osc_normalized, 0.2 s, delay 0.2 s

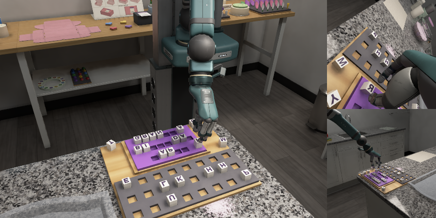R 573 -191 71, -13 -19 -97, 99 -6 -12, 15, tips 15 26 124, 15 68 125, 7 43 74. Base. Camera 1143 -484 561, -80 26 -54, 31 95 0

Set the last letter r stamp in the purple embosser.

[0.000, -0.002, -0.057, -0.004, -0.002, 0.002, 0.72, 0.000, 0.012, 0.000, 0.001, -0.015, 0.000, 0.000, 0.000, 0.000, 0.000, 0.000, 0.000]
